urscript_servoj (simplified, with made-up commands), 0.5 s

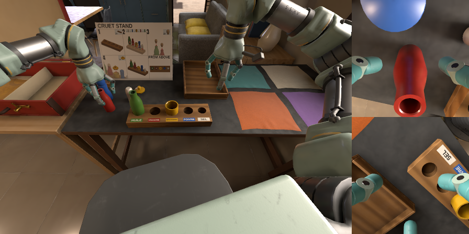R joints 105 54 -81 104 -128 137 91, 459 -301 189, 0 0 -100, 0 100 0, 74, tips 0 -45 146, 39 22 147, -39 23 146. L joints 102 22 -103 65 -110 105 -53, 617 170 88, 0 0 -100, 50 -87 0, 75, tips 0 46 147, 39 -23 147, -39 -23 147. Torso joints 245. Base. Head -16 50. Camera 100 -22 475, 61 -18 -77, -28 -96 0
right: servoj([1.8303, 0.9367, -1.4176, 1.8108, -2.2332, 2.3886, 1.5917])
right: rq_move(122)
right: set_thumb([0.000, -0.045, 0.146])
right: set_index([0.039, 0.022, 0.147])
right: set_middle([-0.039, 0.023, 0.146])
left: servoj([1.7778, 0.3920, -1.7998, 1.1285, -1.9159, 1.8395, -0.9230])
left: rq_move(120)
left: set_thumb([0.000, 0.046, 0.147])
left: set_index([0.039, -0.023, 0.147])
left: set_middle([-0.039, -0.023, 0.147])
set_torso([0.245])
set_base([0.000, 0.000, 0.0000])
set_head([-0.2820, 0.8759])

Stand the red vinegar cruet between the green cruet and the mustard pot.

right: rq_move(123)
right: set_thumb([0.000, -0.044, 0.146])
right: set_middle([-0.039, 0.023, 0.147])
left: servoj([1.7297, 0.3991, -1.7953, 1.1473, -1.9281, 1.7886, -0.8842])
left: set_middle([-0.040, -0.023, 0.147])
